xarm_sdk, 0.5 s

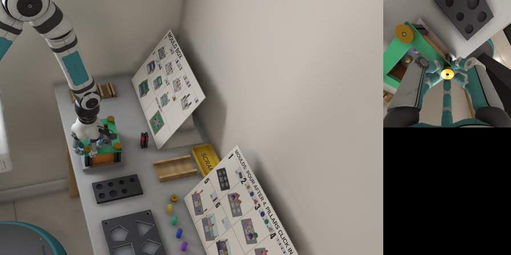R 412 56 108, 0 -1 -100, -99 17 0, 35, tips 0 -26 146, 25 -8 147, 15 21 147, -15 21 147, -24 -8 146. Base. Camera 204 -952 1335, 36 60 -72, 92 -36 15
arm.set_servo_cartesian([411.5, 55.6, 108.0, 179.8, -0.4, -99.7])
arm.set_gripper_position(189)
arm.move_thumb(0.0, -25.7, 146.5)
arm.move_index(24.7, -8.2, 146.7)
arm.move_middle(15.0, 20.7, 146.9)
arm.move_ring(-14.9, 20.8, 147.0)
arm.move_little(-24.3, -7.7, 146.5)
base.move(0.0, 0.0, 0.0)

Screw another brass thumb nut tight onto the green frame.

arm.set_servo_cartesian([410.9, 55.2, 107.4, 180.1, 0.1, -94.4])
arm.set_gripper_position(179)
arm.move_thumb(0.0, -24.7, 146.4)
arm.move_index(22.7, -7.2, 146.7)
arm.move_middle(14.0, 18.7, 146.9)
arm.move_ring(-13.9, 18.8, 147.0)
arm.move_little(-23.3, -7.7, 146.5)
base.move(0.1, 0.0, 0.0)
